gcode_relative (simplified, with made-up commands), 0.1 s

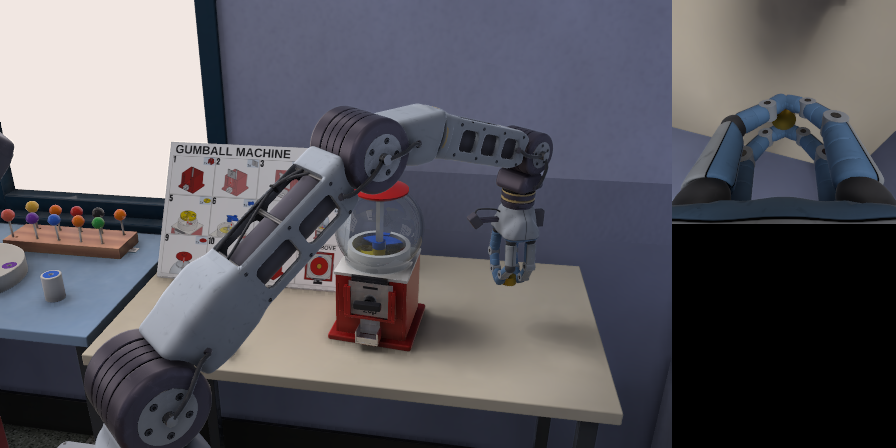R 851 -472 112, -1 1 -100, 93 36 -1, 0, tips 20 -2 145, 18 6 145, -18 3 144, -18 -3 144. Base. Camera -308 -373 728, 89 18 -41, 19 -98 -1

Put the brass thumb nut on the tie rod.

G91 G1 X1.4 Y11.1 Z17.8 A0.0 B-0.1 C6.4 S0.0
